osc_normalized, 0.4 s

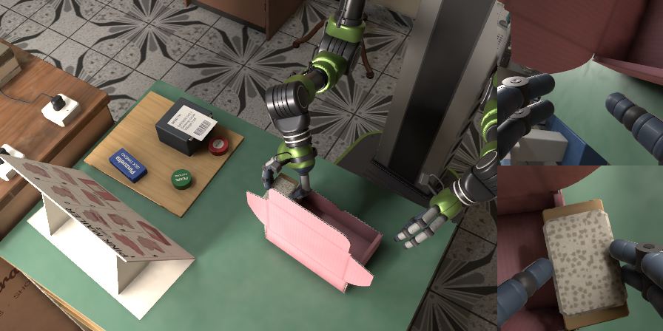R 586 -53 920, 38 -5 -93, 3 -100 6, 47, tips 0 -30 145, 12 31 146, -12 39 147. L 513 233 950, 90 -24 -37, -44 -32 -84, 40, tips 0 29 145, 12 -28 147, -12 -28 147. Base. Camera 1075 354 1989, -38 -40 -83, -68 73 -4

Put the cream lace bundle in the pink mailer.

[-0.047, 0.365, -0.110, -0.014, -0.001, 0.016, 0.49, 0.000, 0.000, 0.000, 0.000, 0.000, 0.000, 0.000, 0.000, 0.000, 0.000, 0.002, -0.001, 0.000, 0.000, 0.000, 0.37, 0.000, 0.000, 0.000, 0.000, 0.000, 0.000, 0.000, 0.000, 0.000, 0.000, 0.000, 0.000]
